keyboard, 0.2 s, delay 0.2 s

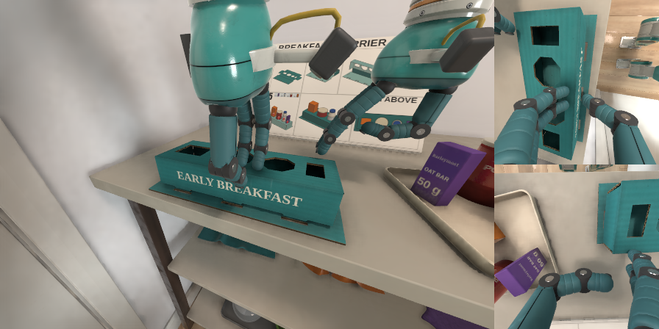R 198 99 221, -1 100 0, -94 -1 34, 37, tips 0 28 105, 12 82 143, -12 82 143. L -3 100 179, 6 98 21, -34 21 -92, 18, tips 0 16 146, 12 -19 147, -12 -19 147. Base. Head 20 28. Camera 171, 0 47 88, 100 0 0

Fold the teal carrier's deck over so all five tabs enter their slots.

R> f4 s1 x1
